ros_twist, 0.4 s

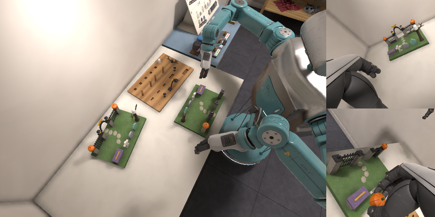R 459 -208 151, 1 0 -100, 32 95 0, 25, tips 15 26 124, 22 65 125, 4 66 125. L 548 257 322, 0 0 -100, -100 0 0, 96, tips 15 12 123, 21 -106 124, 4 -106 125. Base. Camera 729 392 941, -2 -45 -89, -100 9 -2

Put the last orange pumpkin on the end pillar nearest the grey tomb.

right_twist: {linear: {x: -0.150, y: 0.137, z: 0.000}, angular: {x: 0.02, y: 0.01, z: 0.74}}
right_gripper: {position: 0.010}
right_thumb: {thumb_x: 0.000, thumb_y: 0.000, thumb_z: 0.000}
right_index: {index_x: 0.000, index_y: 0.000, index_z: 0.000}
right_middle: {middle_x: 0.000, middle_y: 0.000, middle_z: 0.000}
left_twist: {linear: {x: 0.000, y: 0.000, z: 0.000}, angular: {x: 0.00, y: 0.00, z: 0.00}}
left_gripper: {position: 0.096}
left_thumb: {thumb_x: 0.000, thumb_y: 0.000, thumb_z: 0.000}
left_index: {index_x: 0.000, index_y: 0.000, index_z: 0.000}
left_middle: {middle_x: 0.000, middle_y: 0.000, middle_z: 0.000}
cmd_vel: {linear: {x: 0.000, y: 0.000}, angular: {z: 0.000}}
